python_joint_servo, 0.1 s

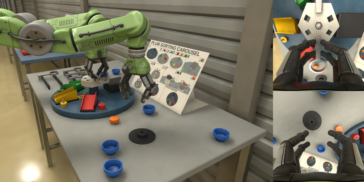R joints 21 13 50 39 135 127 -8, 560 -378 154, 0 0 -100, -53 85 0, 51, tips 19 -33 147, 18 34 147, -18 34 146, -18 -34 147. L joints -32 21 42 36 128 129 -16, 533 -62 149, 0 11 -99, 100 -2 0, 10, tips 18 12 146, 18 -14 146, -18 -13 146, -18 12 146. Torso joints 800. Base. Camera 159 -1019 489, 49 78 -39, 85 -53 0
right.servo_j([0.361, 0.222, 0.879, 0.681, 2.354, 2.223, -0.141])
right.gripper.move(0.051)
right.move_thumb(0.019, -0.033, 0.147)
right.move_index(0.018, 0.034, 0.147)
right.move_middle(-0.018, 0.034, 0.146)
right.move_ring(-0.018, -0.034, 0.147)
left.servo_j([-0.566, 0.368, 0.734, 0.634, 2.236, 2.249, -0.285])
left.gripper.move(0.010)
left.move_thumb(0.018, 0.012, 0.146)
left.move_index(0.018, -0.014, 0.146)
left.move_middle(-0.018, -0.013, 0.146)
left.move_ring(-0.018, 0.012, 0.146)
torso.move(0.800)
base.move(0.000, 0.000, 0.000)

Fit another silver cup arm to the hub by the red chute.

right.move_middle(-0.018, 0.033, 0.146)
left.servo_j([-0.566, 0.374, 0.683, 0.647, 2.272, 2.193, -0.247])
left.gripper.move(0.000)
left.move_thumb(0.018, -0.009, 0.136)
left.move_index(0.018, 0.015, 0.130)
left.move_middle(-0.018, 0.014, 0.131)
left.move_ring(-0.018, -0.014, 0.131)
